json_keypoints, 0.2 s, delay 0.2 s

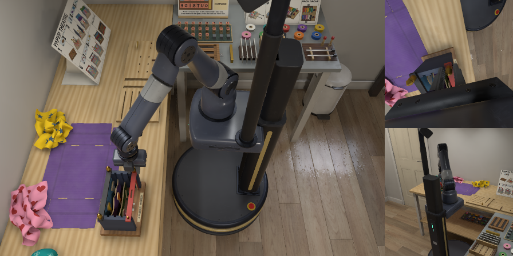R 364 330 172, 1 0 -100, -100 -5 -1, 23. Base. Camera 104 876 1293, 4 -56 -83, -100 -7 0
{"arm": {"points": [362.6, 330.8, 291.6, 385.8, 331.6, 171.9, 342.9, 329.4, 171.3]}, "base": [0.0, 0.0, 0.000]}

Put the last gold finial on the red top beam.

{"arm": {"points": [362.5, 330.5, 299.0, 385.5, 331.5, 179.2, 342.7, 329.2, 178.7]}, "base": [0.1, -0.2, 0.000]}
